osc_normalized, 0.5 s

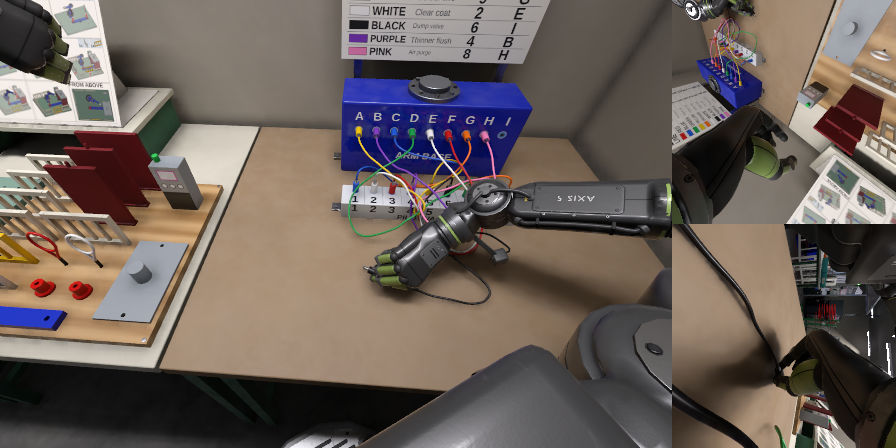R 334 -245 13, 57 43 -70, -60 80 0, 2, tips 15 35 125, 15 60 128, 6 44 74, -10 41 66, -22 39 60. L 663 138 333, 81 2 -59, 38 75 54, 14, tips 15 -26 124, 15 -68 126, 6 -43 74, -10 -40 66, -21 -39 60. Base. Head -26 49. Camera 91 -35 505, 59 -29 -75, -44 -90 0

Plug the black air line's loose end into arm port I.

[0.001, 0.002, 0.000, 0.000, 0.000, 0.000, 1.00, 0.023, 0.163, -0.082, 0.031, -0.153, -0.090, 0.001, 0.000, -0.029, 0.000, 0.000, -0.027, 0.006, 0.007, -0.022, 0.000, 0.000, 0.000, 0.000, 0.000, 0.000, 0.71, 0.000, 0.000, 0.000, 0.000, 0.000, 0.000, 0.000, 0.000, 0.000, 0.000, 0.000, 0.000, 0.000, 0.000, 0.000, 0.000, 0.000, 0.000, 0.000, 0.000]
